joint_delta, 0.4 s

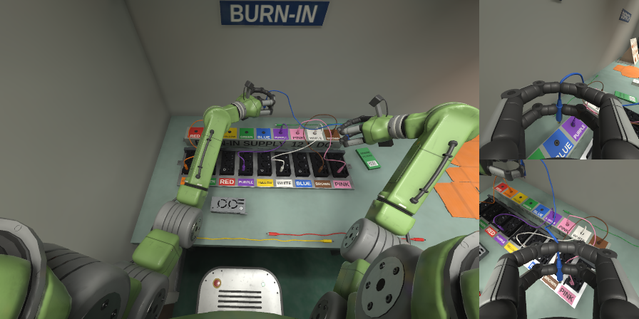R joints 36 -16 89 52 89 -129 82, 546 -326 247, 56 41 -72, 60 -80 1, 0, tips 18 -7 130, 18 5 130, -18 10 129, -18 -10 129. L joints -15 3 51 57 58 -51 62, 708 -92 255, 70 -68 -19, -70 -72 0, 0, tips 18 6 130, 18 -5 130, -18 -9 129, -18 11 129. Torso joints 677. Base. Camera 106 0 713, 57 1 -82, 2 -100 0

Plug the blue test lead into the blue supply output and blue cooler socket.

R472410437630477494488500t500517486i500473477m500475480r500526480 L502545305453841659038500t501483486i500527476m500526480r500475480 B500500500
